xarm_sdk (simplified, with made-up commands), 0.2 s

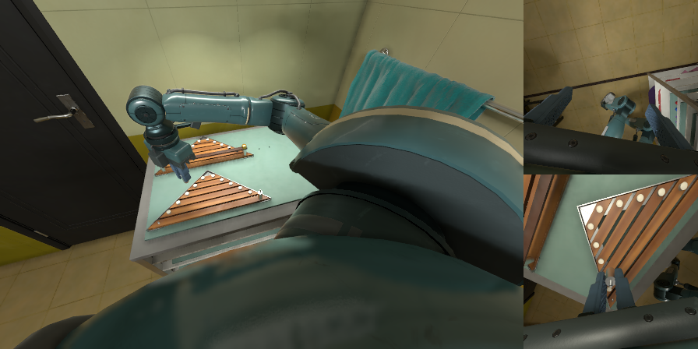R 462 -178 127, 0 -1 -100, -98 -18 0, 14. L 302 435 238, 1 0 -100, 52 -85 0, 110. Base. Head -51 48. Camera 79 -61 502, 42 -52 -75, -78 -63 0
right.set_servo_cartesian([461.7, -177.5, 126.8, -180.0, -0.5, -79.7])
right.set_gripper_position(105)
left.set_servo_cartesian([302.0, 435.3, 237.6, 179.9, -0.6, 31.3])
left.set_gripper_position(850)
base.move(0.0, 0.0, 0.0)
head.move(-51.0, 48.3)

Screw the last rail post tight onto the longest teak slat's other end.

right.set_servo_cartesian([461.0, -124.2, 125.8, -180.2, 0.0, -65.7])
right.set_gripper_position(0)
left.set_servo_cartesian([302.0, 435.3, 237.5, 179.8, -0.6, 31.3])
base.move(0.2, 0.1, 0.0)
